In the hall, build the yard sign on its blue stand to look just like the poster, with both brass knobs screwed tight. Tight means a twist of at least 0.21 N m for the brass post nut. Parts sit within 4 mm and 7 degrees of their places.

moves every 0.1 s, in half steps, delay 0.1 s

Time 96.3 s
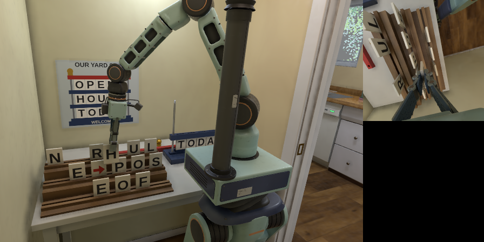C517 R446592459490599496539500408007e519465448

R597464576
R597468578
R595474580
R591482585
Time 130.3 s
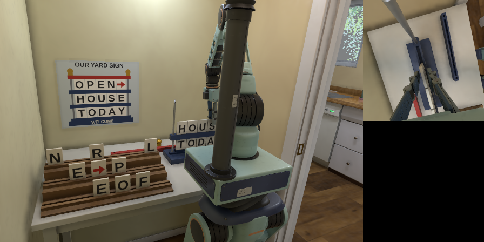C517 R550593556510599504540499408024e548471483

hold
hold
R500476500
R498448498
R490424488
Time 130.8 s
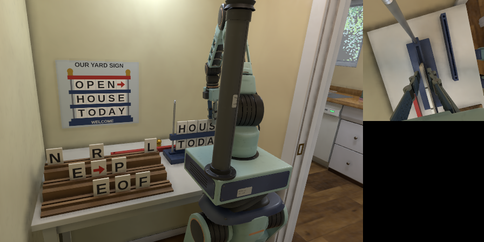C517 R550590556510599504540499408024e548469480

R475414475
R448446448500500496500
R423492425502500494500
R413518415502500494500
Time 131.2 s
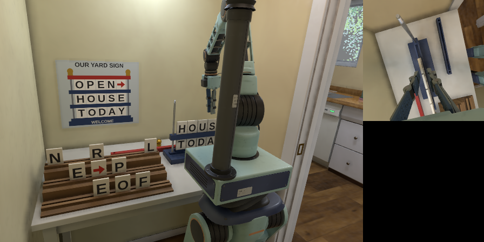C517 R542576547511599505540500408024e546463467

R417524415502500494500
R417526413502500494500
R415524415502500494500
R415524415500500494500
